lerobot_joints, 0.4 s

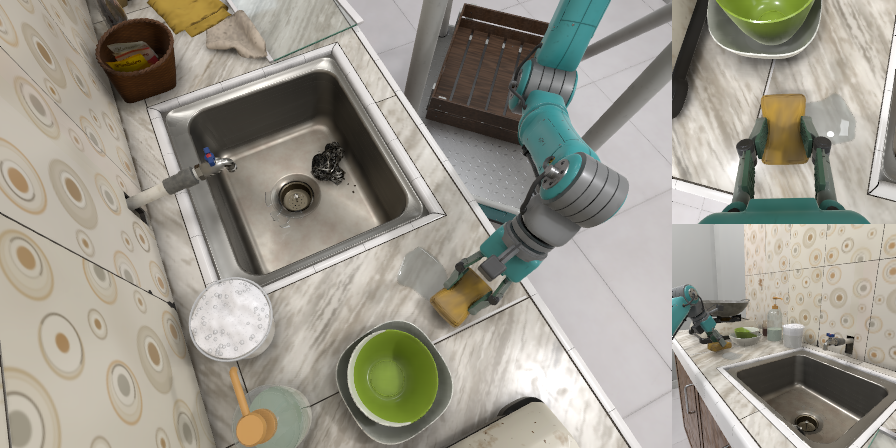R joints -2 20 104 -17 -96 26, 952 -40 852, 47 -27 -84, -49 -87 0, 42. Camera 1165 -176 1481, -37 -15 -92, -35 94 -1
{"j1.pos": -2.3, "j2.pos": 20.4, "j3.pos": 104.5, "j4.pos": -16.8, "j5.pos": -95.9, "j6.pos": 25.8, "grip.pos": 43}

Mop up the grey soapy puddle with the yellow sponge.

{"j1.pos": 2.3, "j2.pos": 17.2, "j3.pos": 105.3, "j4.pos": -11.9, "j5.pos": -91.5, "j6.pos": 18.7, "grip.pos": 43}
